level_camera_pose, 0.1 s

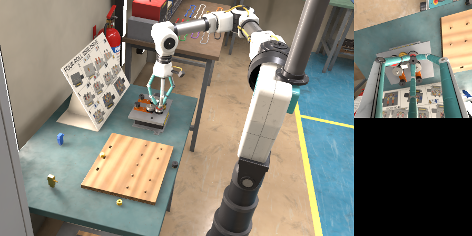R 25 798 1238, 1 100 0, -82 1 -58, 19, tips 0 -15 199, 15 7 199, -14 8 199. Camera 918, 7 57 82, 99 -12 0
R506699560501600500418501442019t500500500i500500500m500500500

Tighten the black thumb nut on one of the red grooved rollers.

R506699559501600500418501443004t500511496i482494494m513486493
